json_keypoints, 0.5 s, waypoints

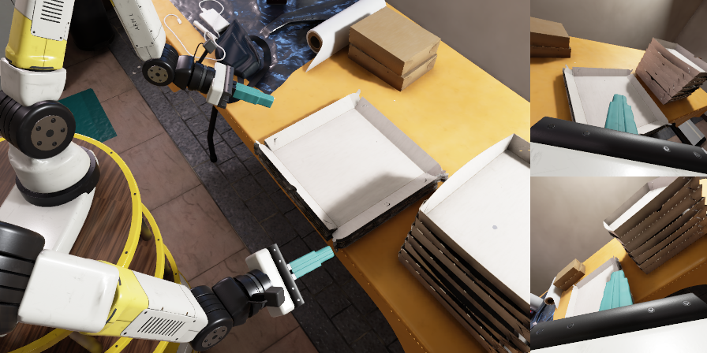R 688 41 228, 65 70 -31, 58 -71 -40, 0. L 498 420 219, 90 13 -41, 21 -96 17, 0. Camera 693 -331 996, -16 56 -81, 98 21 -5
{"right": {"points": [610.7, -43.0, 265.3, 682.7, 47.7, 232.1, 694.2, 33.4, 224.2]}, "left": {"points": [390.3, 405.2, 269.0, 500.6, 410.7, 220.9, 496.3, 430.0, 217.6]}}

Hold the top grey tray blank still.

{"right": {"points": [667.1, 15.9, 236.4, 724.7, 108.8, 186.0, 737.2, 94.7, 178.2]}, "left": {"points": [466.6, 368.2, 249.3, 562.4, 375.9, 176.7, 556.8, 395.4, 174.4]}}
